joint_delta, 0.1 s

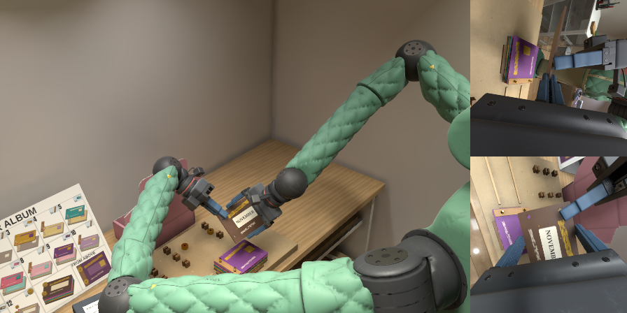R joints 110 12 -123 115 -139 38 21, 696 203 1003, 48 50 -72, 73 23 65, 99. L joints 67 50 -68 91 -52 100 -19, 723 250 1021, -59 -54 -60, -61 -19 77, 3. Torso joints 716. Camera -368 818 1942, 75 -42 -51, -50 -87 -2

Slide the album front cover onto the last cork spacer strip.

R499501501501498502503490 L500499500499501501500523
